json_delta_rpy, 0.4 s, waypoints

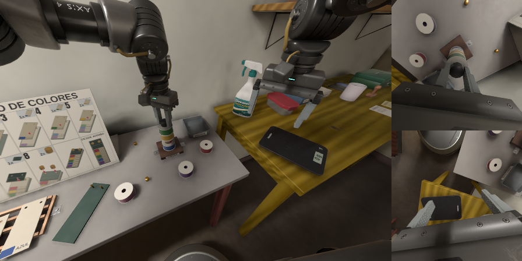R 400 -266 238, 0 0 -100, 66 75 0, 110. L 530 49 151, 0 0 -100, 53 85 0, 30. Base. Camera 134 -12 445, 74 -11 -66, -14 -99 0

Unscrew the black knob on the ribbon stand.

{"right": {"position": {"x": -0.1, "y": 0.2, "z": 0.1}}, "left": {"position": {"x": 0.3, "y": -0.1, "z": 2.8}, "rotation": {"roll": 0.0, "pitch": 0.1, "yaw": 18.6}, "grip": 0.16}, "base": {"forward": -0.2, "left": 0.0, "turn_left": 0.0}}
